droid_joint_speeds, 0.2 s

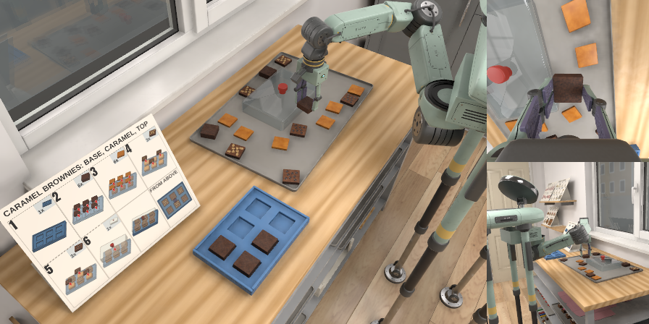R joints 72 110 -75 120 -65 93 -16, 610 -49 104, 0 -1 -100, -92 38 0, 49. Torso joints 609. Base. Camera 340 1008 989, 29 -61 -74, -90 -43 0

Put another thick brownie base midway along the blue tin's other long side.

[-0.70, -0.04, 0.01, 0.01, -0.02, -0.02, 0.64, 0.62, 0.005, 0.000, 0.000, 0.00]
